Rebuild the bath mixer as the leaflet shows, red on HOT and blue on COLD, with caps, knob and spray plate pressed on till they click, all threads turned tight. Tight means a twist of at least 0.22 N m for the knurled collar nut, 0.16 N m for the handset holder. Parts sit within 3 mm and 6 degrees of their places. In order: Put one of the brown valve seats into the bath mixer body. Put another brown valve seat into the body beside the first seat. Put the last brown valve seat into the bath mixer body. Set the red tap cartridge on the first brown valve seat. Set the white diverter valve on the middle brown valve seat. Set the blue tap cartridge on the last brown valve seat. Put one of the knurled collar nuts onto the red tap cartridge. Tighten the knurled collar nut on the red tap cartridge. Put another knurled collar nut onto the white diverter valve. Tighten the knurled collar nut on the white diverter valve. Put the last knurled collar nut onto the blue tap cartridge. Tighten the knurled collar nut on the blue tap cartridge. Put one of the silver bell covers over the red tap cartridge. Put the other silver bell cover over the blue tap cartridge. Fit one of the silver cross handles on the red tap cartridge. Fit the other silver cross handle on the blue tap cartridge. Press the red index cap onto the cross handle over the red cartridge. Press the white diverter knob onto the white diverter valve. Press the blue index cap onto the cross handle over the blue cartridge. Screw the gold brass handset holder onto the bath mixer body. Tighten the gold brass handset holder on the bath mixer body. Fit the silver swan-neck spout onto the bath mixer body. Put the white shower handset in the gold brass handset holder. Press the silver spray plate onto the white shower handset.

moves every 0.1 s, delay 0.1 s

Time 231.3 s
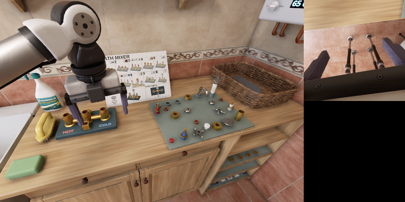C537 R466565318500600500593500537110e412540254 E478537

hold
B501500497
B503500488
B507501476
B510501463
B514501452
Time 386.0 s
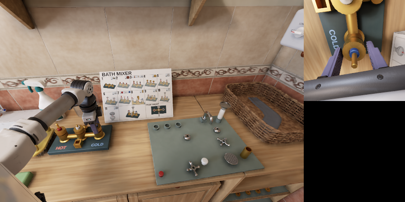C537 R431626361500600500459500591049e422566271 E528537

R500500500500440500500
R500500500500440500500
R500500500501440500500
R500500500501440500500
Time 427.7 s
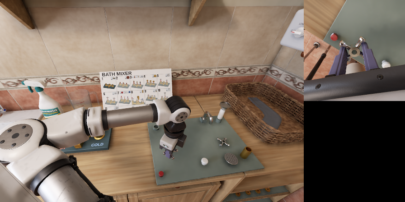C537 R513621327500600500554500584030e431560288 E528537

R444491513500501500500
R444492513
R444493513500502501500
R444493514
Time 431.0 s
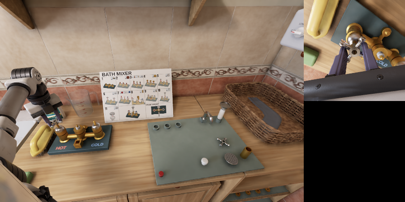C537 R389612357500600500563500577030e423567274 E528537

R500507500
R500507500
R500506500
R500506500
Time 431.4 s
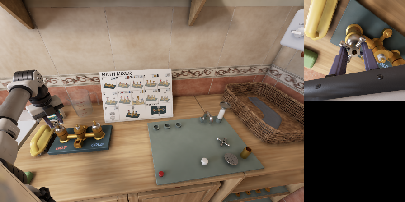C537 R389614357500600500563500577030e423568274 E528537

R500506500
R500506500
R500505500
R500504500
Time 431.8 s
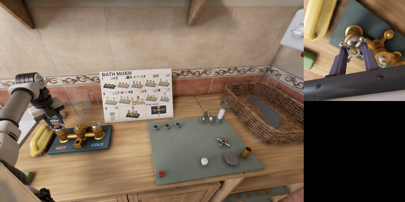C537 R389617357500600500563500577030e423569274 E528537

hold
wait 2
R500499500500500500510
hold
hold
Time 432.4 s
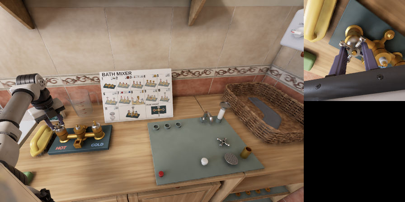C537 R389617357500600500563500577036e423569274 E528537

R500500500
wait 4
R503489500
R508478499500499500509
R524471499500498500500
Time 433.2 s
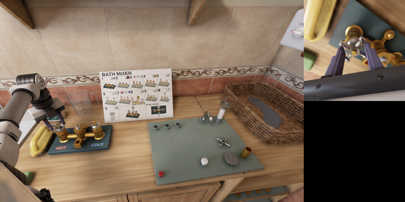C537 R390615357500600500563500577040e423567273 E528537

R540475499500496500500
R553484500500495500500
R557493500500495500500
R559500499500495499500
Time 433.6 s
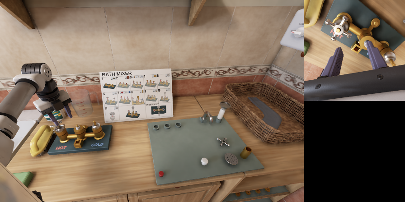C537 R406606356499600500559500581049e422564268 E528537

R560503499500494499500
R560506499500494499500
R561507500500494499500
R560507500500494499500
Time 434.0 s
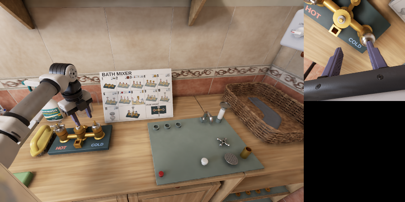C537 R429608356500600500553500585049e422563267 E528537

R560507500500495500500
R560507499500495500500
R560506499500495499500
R560506499500494499500
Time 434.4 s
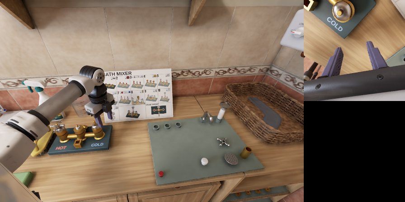C537 R456611355499600500545500589049e423563272 E528537

R559506500500494499500
R559507499500494499500
R559506499500495499500
R560506499500495500500
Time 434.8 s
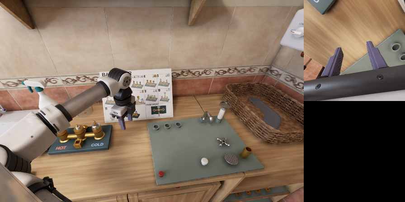C537 R480613355500600500537500593049e427562282 E528537

R560506499500495500500
R559507499500494499500
R559507499500494499500
R559506499500495500500
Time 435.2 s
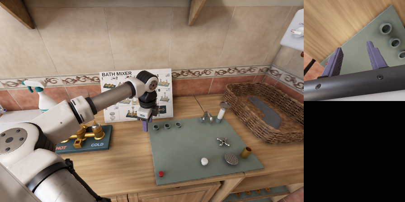C537 R503616355500600500530500595049e435560295 E528537

R560506499500495500500
R559506499500495499500
R559506499500494499500
R559506499500494499500
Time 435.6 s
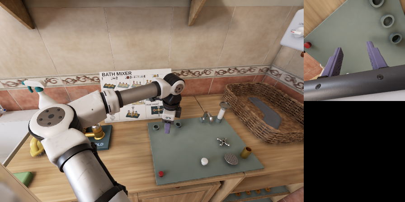C537 R524618354500600500524500597049e449559309 E528537

R559506499500495500500
R559507499500495500500
R559506499501495500500e546504528
R559506499501494499500
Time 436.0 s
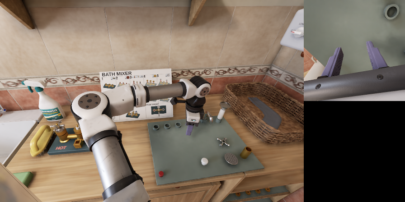C537 R551621354499600500515501599049e466559322 E528537

R559507499501494499500
R559508499500494499500
R558510499500495500500
R555515499500495500500
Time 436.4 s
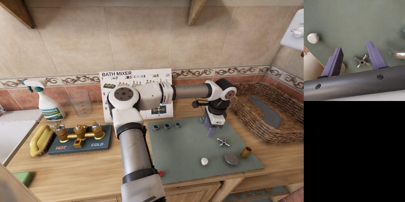C537 R574624354500600500507501600049e487561330 E528537

R550519499501496500500
R536523499501497499500
R521522500500498499500
R508515500
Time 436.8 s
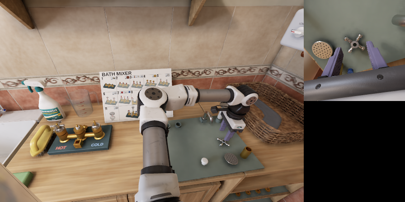C537 R589632353500600500503500600049e501566333 E528537

hold
hold
hold
hold
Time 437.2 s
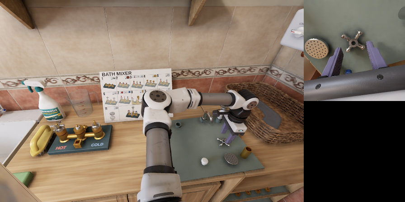C537 R590634353500600500502500600049e502566333 E528537

R500511499500499500500
R500522498
R500527498500499500500
R500521500
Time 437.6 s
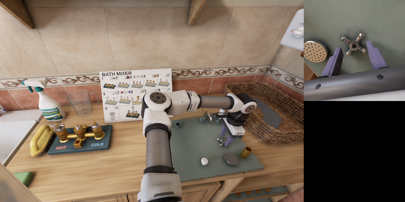C537 R590640353500600500501500600049e502570334 E528537

R500512500
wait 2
R500500500500500500460
R500500500500500500460
R500500500500500500460
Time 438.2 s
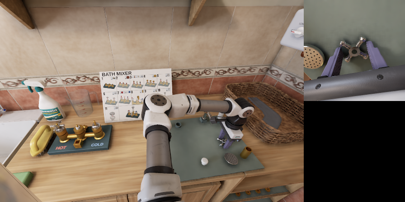C537 R590643353500600500501500600049e502571334 E528537

hold
hold
R500500500500500500464
hold
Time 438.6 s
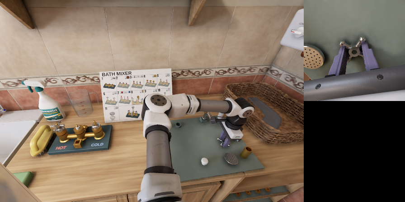C537 R590643353500600500501500600030e502571334 E528537

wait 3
R496489501
R489479501500501500500
R472474502500503500500
R455478502500506500500
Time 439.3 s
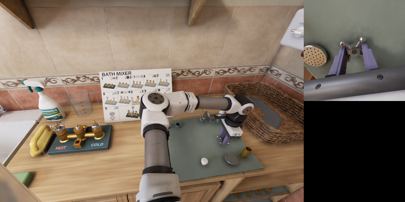C537 R583636353500600500504500600030e497567333 E528537

R444482504500507500500
R441485503500507500500
R441488503500507501500
R441488503500507501500
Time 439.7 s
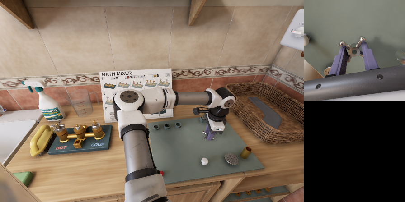C537 R563631354501600501512499599030e476563327 E528537

R441488503499507501500
R440488503499507500500
R441488503499507500500
R441488503500507501500
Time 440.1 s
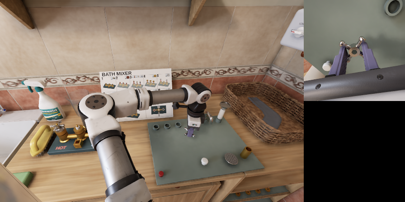C537 R539626355501600500522500598030e457561317 E528537

R441488503500507501500
R440489503500507501500e463501467
R440488503500507500500
R441488503500507500500
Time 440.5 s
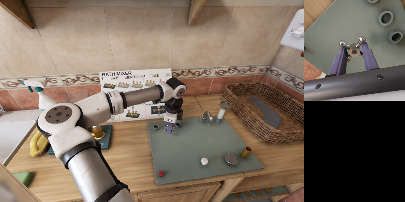C537 R515621356500600500532500595030e442561303 E528537

R441488504500507500500
R441488503499507501500
R441488503499507501500
R441488503500507501500
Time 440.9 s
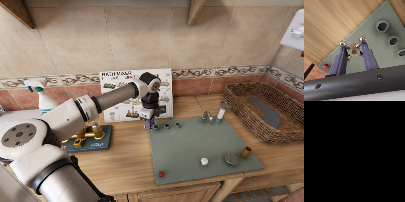C537 R489616358500600500542500591030e432561290 E528537

R440489503500507500500
R440488503500507500500
R441488503500507500500
R441488503500507501500
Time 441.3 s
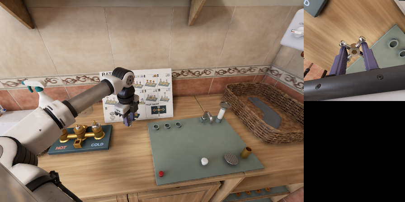C537 R465611359501600500551500586030e426561279 E528537

R441488503500507501500
R441488503500507501500
R441490503500507501500
R444494503500507500500
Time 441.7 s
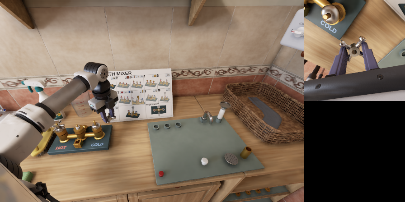C537 R442607361500600500559500581030e424561273 E528537

R456502502500505500500
R471510502500503501500
R487509501500502501500
R496504501
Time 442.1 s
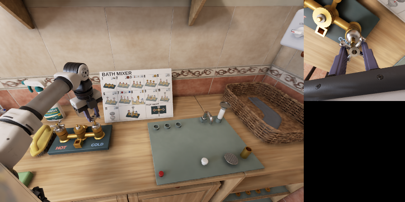C537 R431609361500600500563500578030e423563272 E528537

R500500500
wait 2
R500501500
R500503500
R500505500
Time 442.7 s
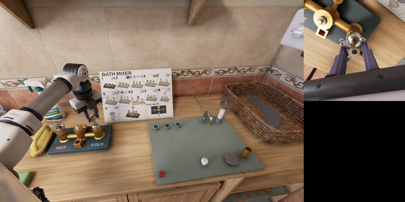C537 R431610361500600500563500578030e423563272 E528537

R500506500
R500506500
R500506500
R500506500
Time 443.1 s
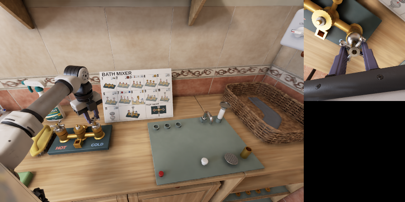C537 R431612361500600500563500578030e423565272 E528537

R500507500
R500506500
R500506500
R500506500
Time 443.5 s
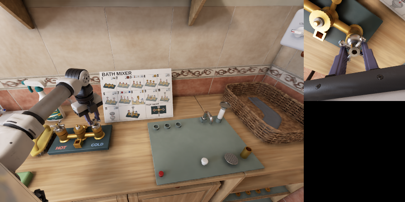C537 R431615361500600500563500578030e423566272 E528537

R500506500
R500505500
R500503500
hold
